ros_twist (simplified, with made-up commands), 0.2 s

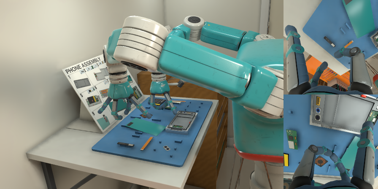R 432 -34 57, -3 5 -100, 56 83 2, 0, tips 0 -6 111, 91 0 113, 0 6 112, -90 0 114. L 481 207 126, -1 0 -100, -2 -100 0, 26, tips 0 20 111, 94 0 110, 0 -20 111, -96 0 109. Base. Camera 83 892 480, 40 -85 -33, -91 -39 -9

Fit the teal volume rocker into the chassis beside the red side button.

right_twist: {linear: {x: -0.150, y: 0.018, z: 0.008}, angular: {x: 0.03, y: 0.02, z: -1.10}}
right_gripper: {position: 0.000}
right_thumb: {thumb_x: 0.000, thumb_y: 0.000, thumb_z: 0.000}
right_index: {index_x: 0.010, index_y: 0.000, index_z: -0.009}
right_middle: {middle_x: 0.000, middle_y: 0.000, middle_z: 0.000}
right_ring: {ring_x: -0.007, ring_y: 0.000, ring_z: -0.007}
left_twist: {linear: {x: 0.000, y: 0.000, z: 0.000}, angular: {x: 0.00, y: 0.00, z: 0.00}}
left_gripper: {position: 0.026}
left_thumb: {thumb_x: 0.000, thumb_y: 0.000, thumb_z: 0.000}
left_index: {index_x: 0.000, index_y: 0.000, index_z: 0.000}
left_middle: {middle_x: 0.000, middle_y: 0.000, middle_z: 0.000}
left_ring: {ring_x: 0.000, ring_y: 0.000, ring_z: 0.000}
cmd_vel: {linear: {x: 0.000, y: 0.000}, angular: {z: 0.00}}
